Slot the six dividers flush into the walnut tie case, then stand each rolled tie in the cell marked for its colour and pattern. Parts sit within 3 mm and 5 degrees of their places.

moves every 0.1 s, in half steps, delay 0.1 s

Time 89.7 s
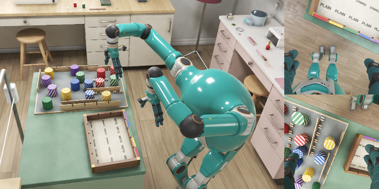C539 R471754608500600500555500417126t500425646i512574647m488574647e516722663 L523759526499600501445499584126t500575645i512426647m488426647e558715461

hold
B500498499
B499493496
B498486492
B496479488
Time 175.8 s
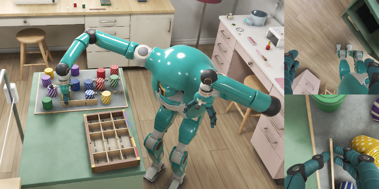C539 R405803592499600507482493598004t500489645i512511646m488510646e436729655 L580752516499600500416499555126t500575645i512426647m488426647e650719502

Rt500504500i500495500m500496500
Rt500499500i500498500m500498500
Rt500510495i500492496m500492496
Rt500521488i500484492m500484492
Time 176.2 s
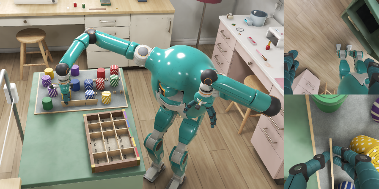C539 R405803592499600507482493598001t500490645i512508647m488508646e436729655 L580752516499600500416499555126t500575645i512426647m488426647e650719502

Rt500529481i500478487m500478487
R500484500t500528482i500479488m500479488
R500458500t500527483i500478488
R500432500
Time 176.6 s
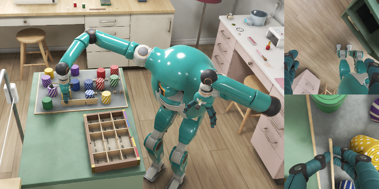C539 R405799592499600507482493598000t500492644i512507646m488507646e436728655 L580752516499600500416499555126t500575645i512426647m488426647e650719502

R501416499
R513422482
R533448450
R551472423501498501500e488502449
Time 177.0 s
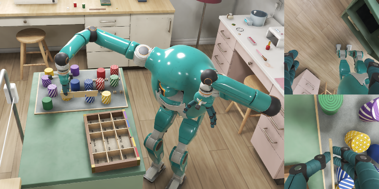C539 R408783588499600506482494598000t500492644i512507646m488507646e436726653 L580752516499600500416499555126t500575645i512426647m488426647e650719502

R560490412
R563498409500498500500
R563500409501498499500
R562500410501498499500
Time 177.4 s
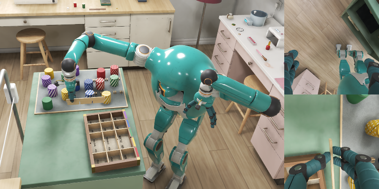C539 R421782568498600507480493598000t500492644i512507646m488507646e433728637 L580752516499600500416499555126t500575645i512426647m488426647e649720502

R563500409500498500500
R562500410500496500500
R562500410e511504408
R562502410500498500500e519498409
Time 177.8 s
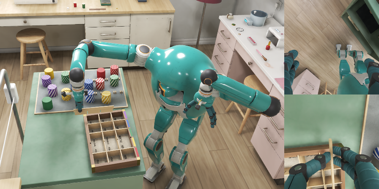C539 R435782549498600508478492597000t500492644i512507646m488507646e434731618 L580752516499600500416499555126t500575645i512426647m488426647e649720502

R563500409500498500500e525502409
R563500409500498500500
R563500412500498500500
R560502412499498501500
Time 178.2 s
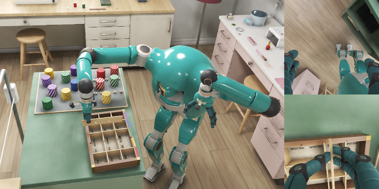C539 R448782529498600508477491597000t500492644i512507646m488507646e441731598 L580752516499600500416499555126t500575645i512426647m488426647e649720502

R559514416500496500500
R545526434
R524546464
R506546489
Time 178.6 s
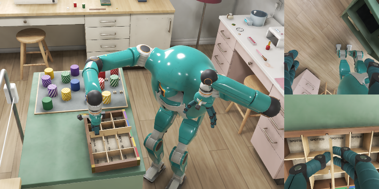C539 R457788515498600509475491596000t500492644i512507646m488507646e449735584 L580752516499600500416499555126t500575645i512426647m488426647e649720502

R501524499
hold
hold
hold
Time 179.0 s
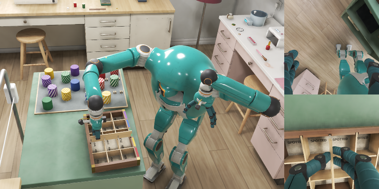C539 R458791515498600508475491596000t500492644i512507646m488507646e449736584 L580752516499600500416499555126t500575645i512426647m488426647e649720502

R497502500
R496506501503502500500
R494510500504502499500
R496510498503502497500
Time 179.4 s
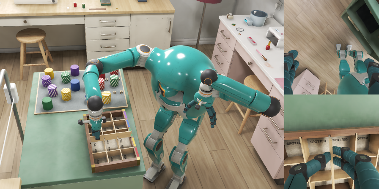C539 R457792515498599510476490597000t500492644i512507646m488507646e449737583 L580752516499600500416499555126t500575645i512426647m488426647e649720502

R497510500503500497500
R500510500501500499500
R500510500
R499510499
